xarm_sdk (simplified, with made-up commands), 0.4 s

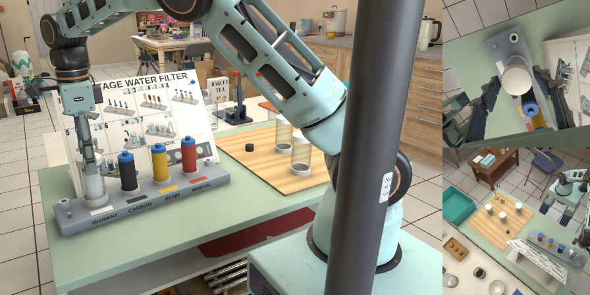R 500 339 143, 0 0 -100, 100 -4 0, 68. Base. Camera -299 415 483, 81 -43 -39, -47 -88 -2
arm.set_servo_cartesian([500.1, 339.1, 143.3, 180.0, -0.1, 87.9])
arm.set_gripper_position(419)
base.move(0.0, 0.0, 0.0)

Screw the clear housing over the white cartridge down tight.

arm.set_servo_cartesian([499.6, 338.6, 143.2, 179.7, 0.3, 139.5])
